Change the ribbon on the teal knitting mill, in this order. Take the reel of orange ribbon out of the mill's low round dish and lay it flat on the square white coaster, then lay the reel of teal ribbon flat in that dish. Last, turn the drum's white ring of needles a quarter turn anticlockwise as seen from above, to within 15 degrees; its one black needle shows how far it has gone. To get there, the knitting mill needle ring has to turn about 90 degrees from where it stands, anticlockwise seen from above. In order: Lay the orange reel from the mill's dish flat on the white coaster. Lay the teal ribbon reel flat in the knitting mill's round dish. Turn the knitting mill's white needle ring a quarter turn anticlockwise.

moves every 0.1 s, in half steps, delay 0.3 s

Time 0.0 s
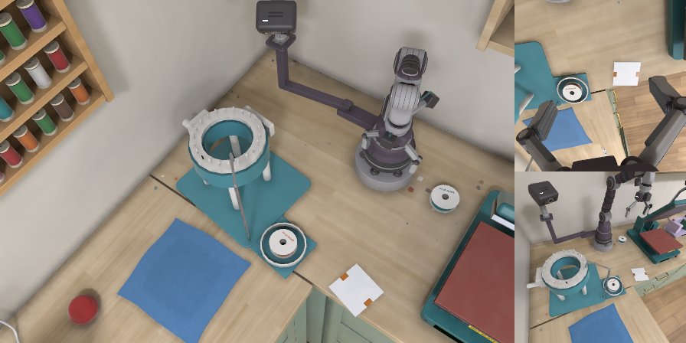C558 R553704382500600500580500440092e566679423

hold
R490510497500498500500
R475524492500496500500
R450546483502490498500
R425570475500486498500
R405590471500482498500
R393606472498478498500
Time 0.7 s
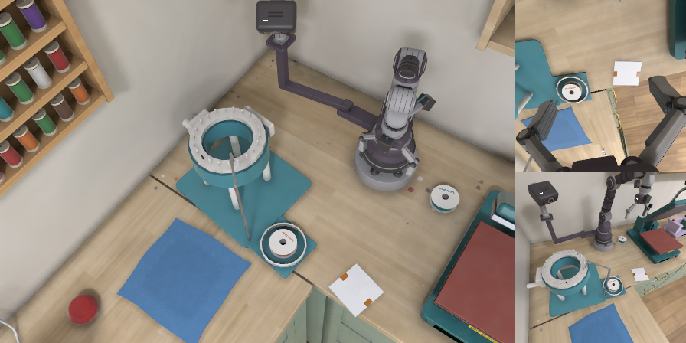C558 R551706382500600500581500442092e566679422

R387616475496476498500
R385622477492474501500
R386626481490474503500
R388628485488474503500
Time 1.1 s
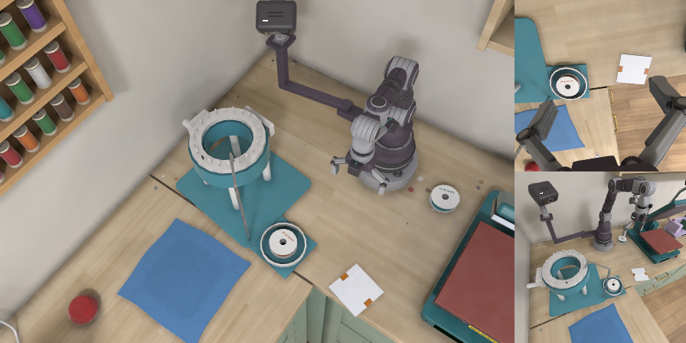C558 R536720377502600500587499450092e561681418

R391632490486474505500
R393634494487474507500
R399632498485476508500
R407626499483478510500
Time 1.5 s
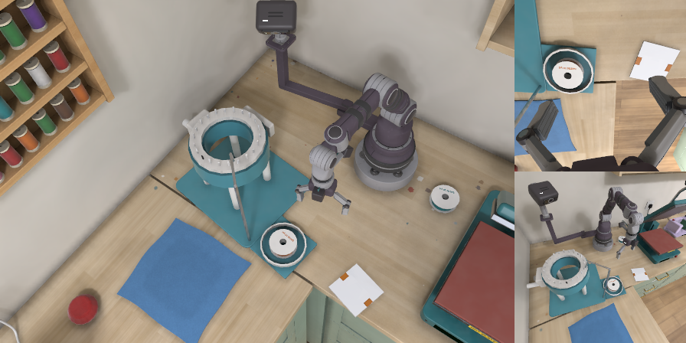C558 R518740374502600496593497463092e550686412

R424608501485480509500
R442584502487484509500
R462554502
R480530500
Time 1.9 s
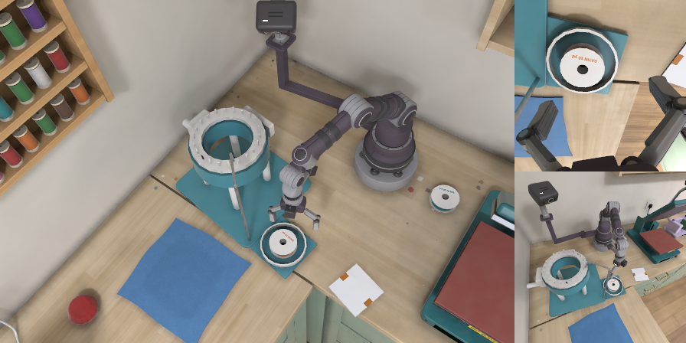C558 R501763373499599487597498477092e536700407

hold
R496504500
hold
hold
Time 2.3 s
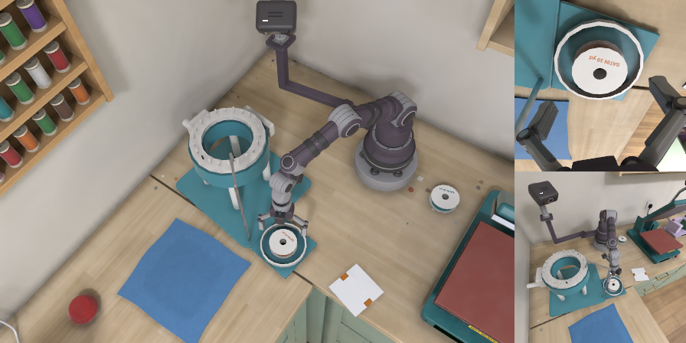C558 R497770374497599483598499481092e533704407

R500502498
R500516496
R499534492
R499554490
R499564488
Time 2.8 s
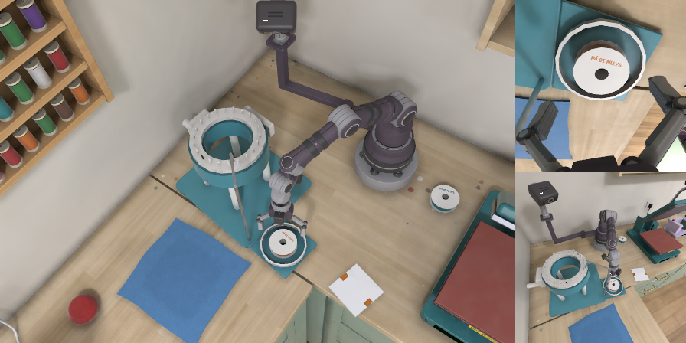C558 R496770374497599483598500481092e533704407

R499558490
R499546494
R500528498
hold
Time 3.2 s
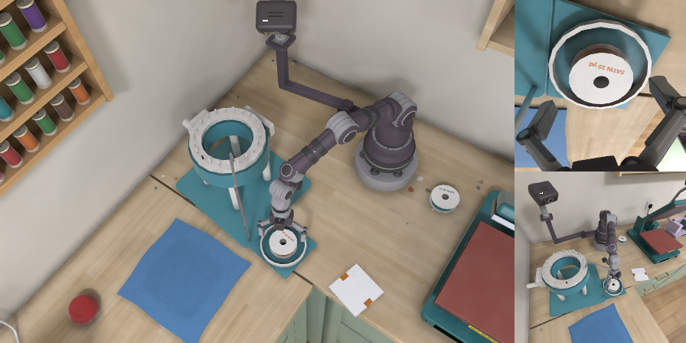C558 R496777372497599483598500481092e532709405

hold
R500502500500500500476
hold
hold
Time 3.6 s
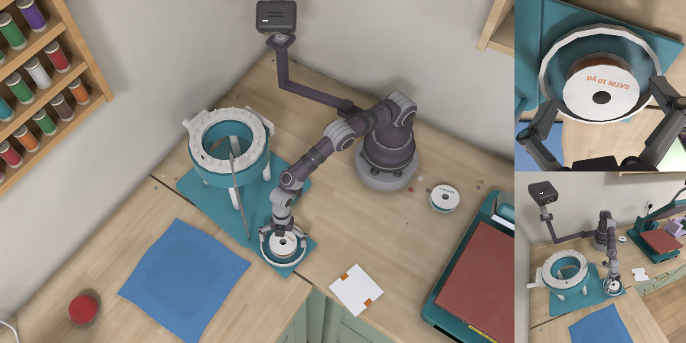C558 R496783372497599483598500481092e531713404

hold
hold
hold
hold
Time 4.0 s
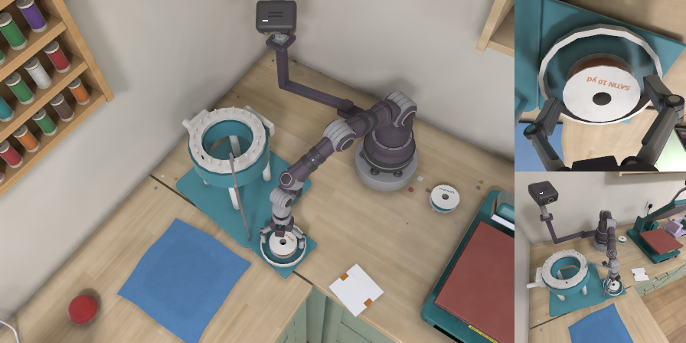C558 R496783371497599483598500481076e531713404

hold
R504480498500498500500
R509458491500496500500
R535442468500486500500
R563438446500476500500
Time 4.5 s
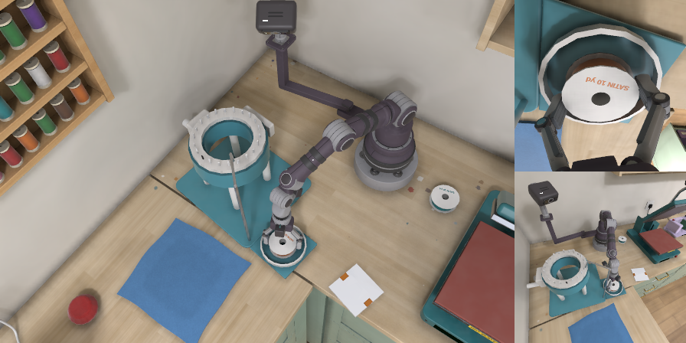C558 R496783372497599483598500481071e531713404

R595454425500468500500
R616474410500466500500
R630496407500466500500
R634510409500468500500
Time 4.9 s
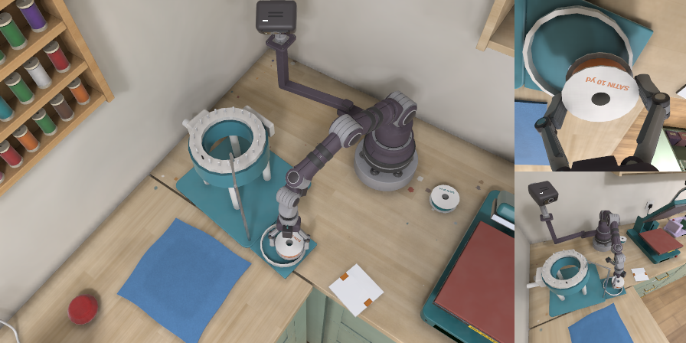C558 R502774366498599483599500489071e534708403

R633516419498470498500
R624518430498472498500
R601514446500478498500
R577512460500482500500
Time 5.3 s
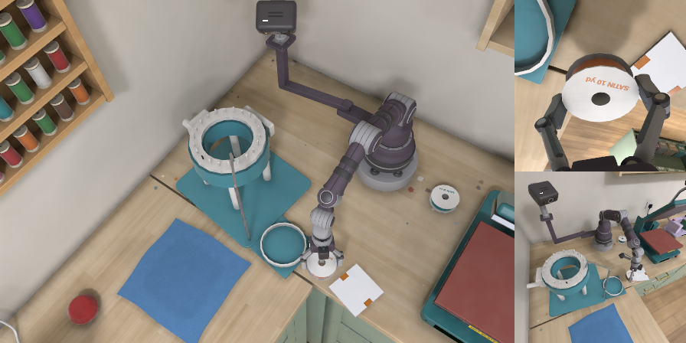C558 R525774350501599483600500510071e546705394

R546508477
hold
hold
hold
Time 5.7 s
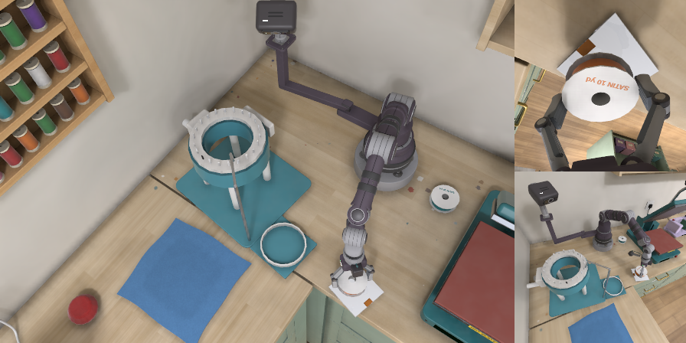C558 R538776343503599483598500520071e551707391

hold
hold
R500512500
R500526498
R502538498
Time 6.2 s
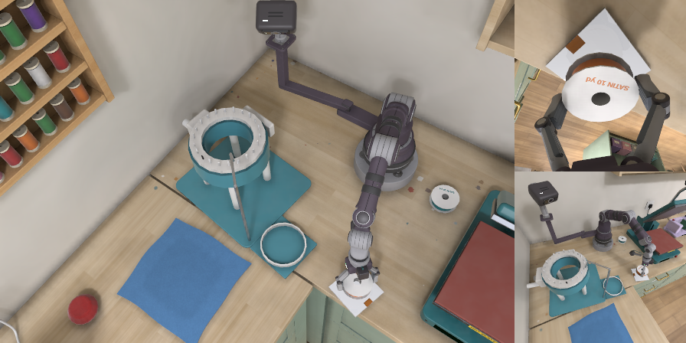C558 R540776342503599483598500521071e552707390

R502540498
R502536500
R500526500
R500516500
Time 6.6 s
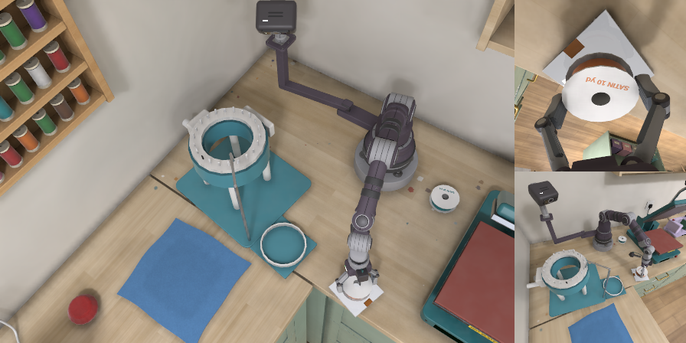C558 R540780342504599483598500521071e552709389

hold
hold
hold
R500504500500500500521
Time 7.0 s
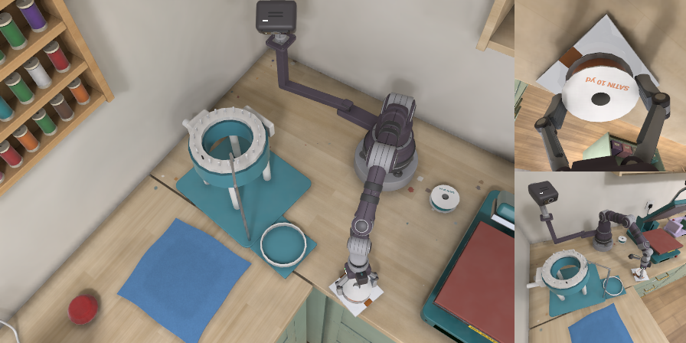C558 R540784342504599483598500521071e552713388

hold
hold
hold
hold
hold
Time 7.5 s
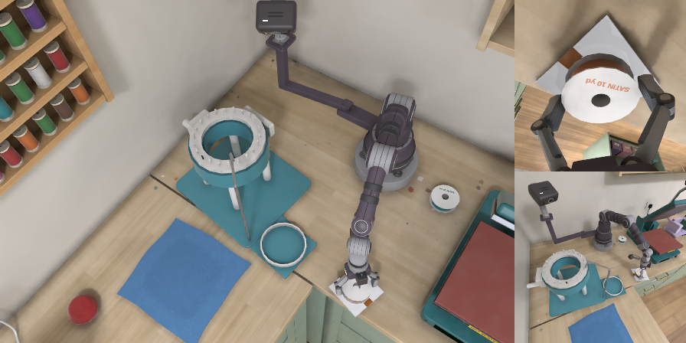C558 R540784342504599483598500521079e551713388

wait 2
R502478500500502500500
R509458505500506500500
R534440519502520504500
R564434540505538506500
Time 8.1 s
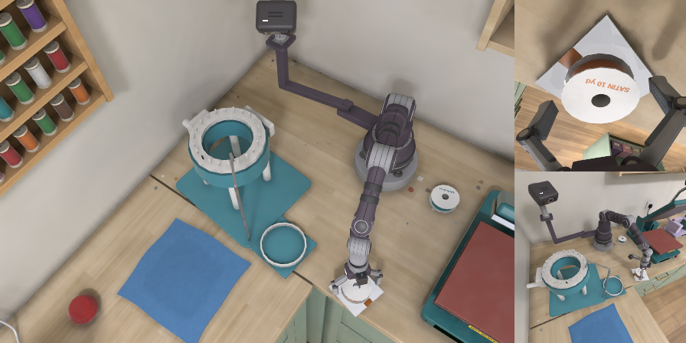C558 R540784342504599483598500521092e551713388

R593440563507550507500
R611454584507556507500
R618472597507556507500
R621488607507552507500
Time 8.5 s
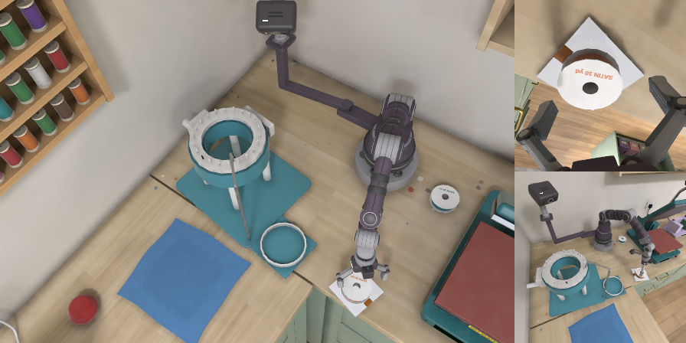C558 R546775345500599484600502508092e558700392

R621498609505548506500
R621506611502544504500
R619508611500540502500
R617508613498540500500
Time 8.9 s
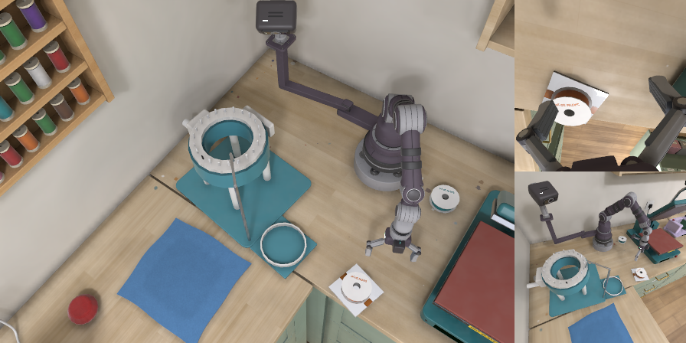C558 R565771360492599489598506479092e567690400

R614506616496540496500
R610502618494540497500
R600500617491538495500
R587500610491534495500e542500518
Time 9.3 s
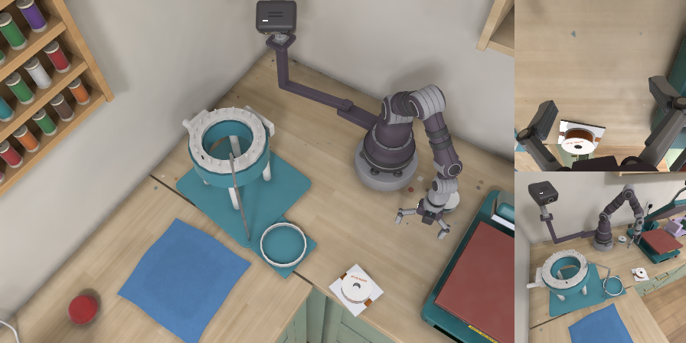C558 R582772375488599490591507459092e573687404

R567500590493526495500e533506507
R549502568495518494500e524510498
R530500541498512496500e516508494
R516500523
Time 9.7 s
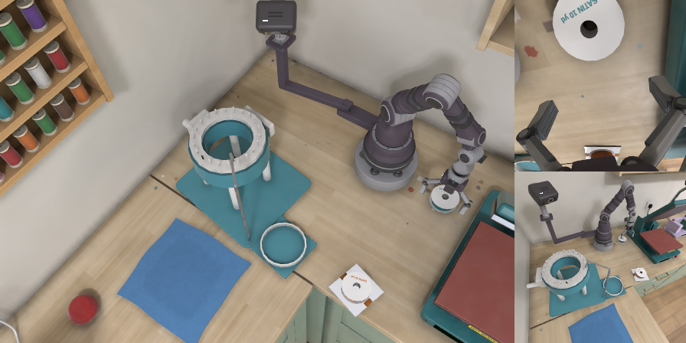C558 R600772395488598488580502440092e582686409

R507500509
hold
hold
hold
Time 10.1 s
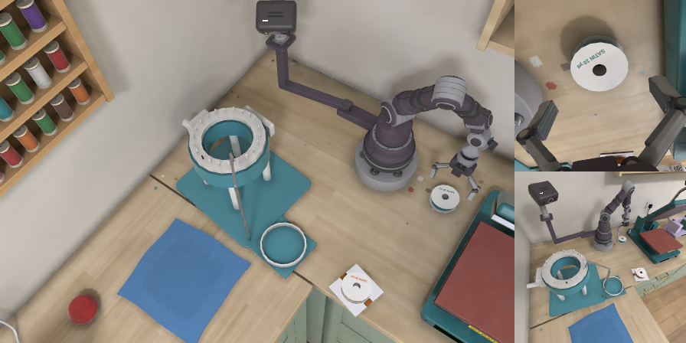C558 R604772402488598487576500435092e584687408

R498518498
R495536494e515530464
R495554492e521548448
R495562492e523558444
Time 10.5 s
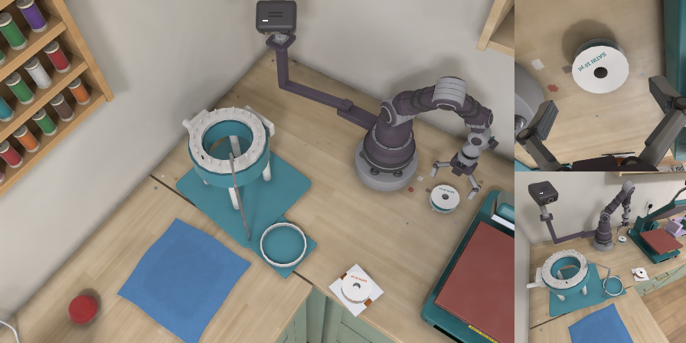C558 R604772402489598487575500434092e584687408

R493558495e519556452
R494546497e515546464
R496528498
hold
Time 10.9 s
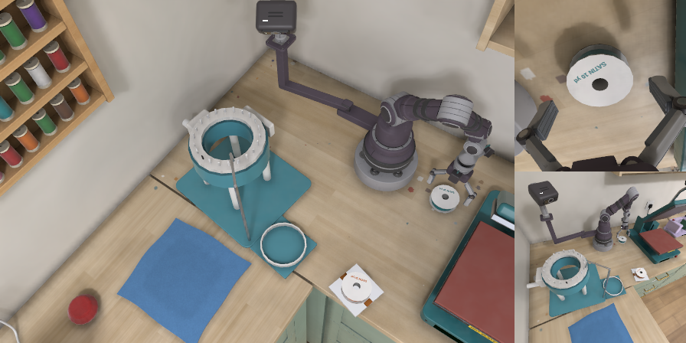C558 R604780401489599487575500434092e587693402

hold
R500502500500498500476
hold
hold
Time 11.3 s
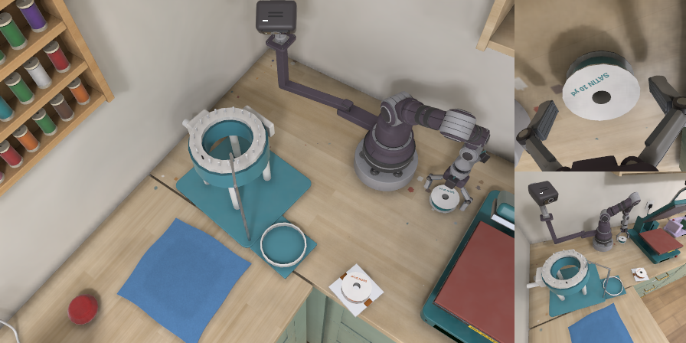C558 R603785401489598487575500434092e589699397

hold
hold
hold
hold
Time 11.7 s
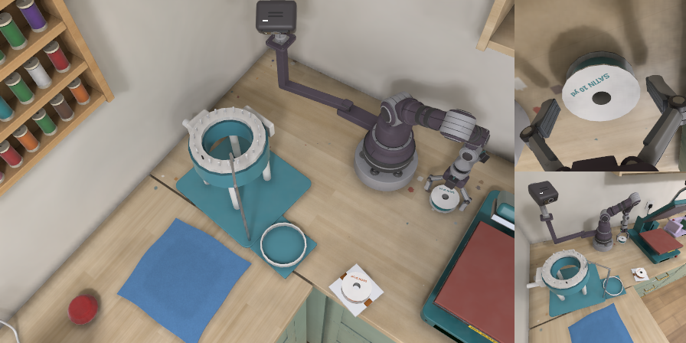C558 R603785401489598487576500435081e589699397

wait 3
R498480498500502500500
R491462491500504500500
R467448471500508500500
R439444450500514500500
